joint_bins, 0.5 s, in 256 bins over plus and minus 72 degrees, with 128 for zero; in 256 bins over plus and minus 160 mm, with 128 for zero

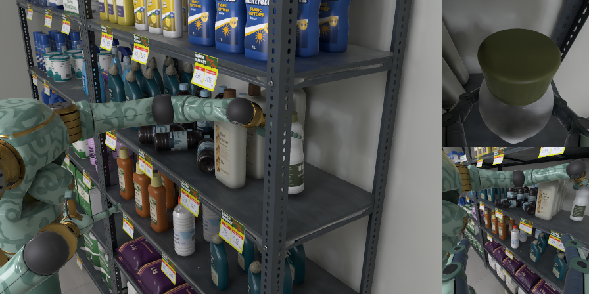R joints 2 46 16 130 133 -75 36, 253 -135 1343, -2 100 -7, 100 2 8, 83, tips 0 -50 96, 0 49 97. L joints 90 39 -79 70 -152 77 -18, 600 305 1354, 69 54 -47, 62 -79 0, 56, tips 0 34 96, 0 -33 97. Torso joints 626. Camera 643 -856 1780, -18 91 -38, 98 19 -1

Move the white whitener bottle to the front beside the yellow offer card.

128 128 128 128 128 128 128 255 128 128 128 128 128 128 127 131 128 165 127 157 144 128 128 128 128 128 128 128 128
